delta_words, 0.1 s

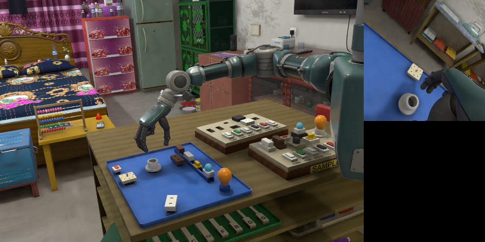R -112 434 1016, 0 100 0, -89 0 -46, 60, tips 15 9 124, 24 84 125, 7 84 125, -10 40 66, -21 39 60. Base. Camera 528, -2 33 94, 100 6 0

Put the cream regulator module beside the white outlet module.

R left 43 down 10 near 37 tipaway 0t500500500i500500500m500500500r500500500l500500500 B500500500
